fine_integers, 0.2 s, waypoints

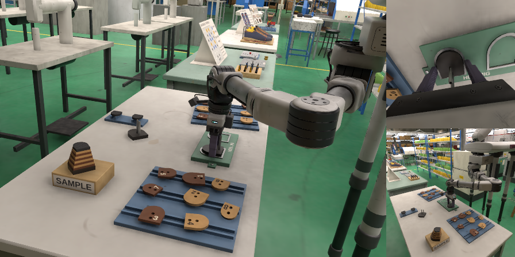R 580 93 31, 0 0 -100, 11 -99 0, 67. Base. Camera 345 1025 494, 29 -87 -39, -93 -35 8
58049,9307,3081,31336,1771,-43,6668,0,0,0

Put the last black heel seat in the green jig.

58050,9307,4180,31337,1704,-45,7168,-15,8,-1
